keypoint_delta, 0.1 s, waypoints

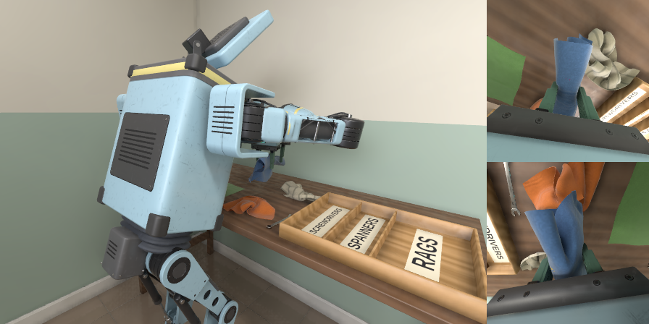R 99 235 975, 4 99 11, -89 -1 45, 46. L 162 236 1100, -6 99 -12, 89 0 -45, 36. Base. Camera 1246, 0 22 97, 100 -2 0

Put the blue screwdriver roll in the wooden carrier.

R500500502498499500505500495 L500500501493500503503500499 B500498499
